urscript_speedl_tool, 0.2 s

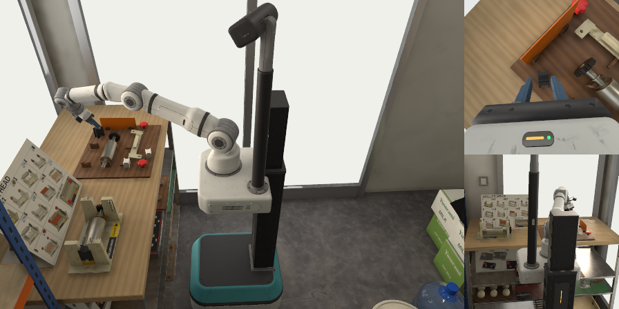R -686 1010 1516, 30 89 35, 77 -1 -63, 38. Base. Camera 1099, 0 62 78, 100 -1 0

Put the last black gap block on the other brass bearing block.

speedl(in_tool([0.000, 0.006, 0.015, 0.00, 0.00, 0.00]), a=5)
rq_move(166)
set_base([0.000, 0.000, 0.00])
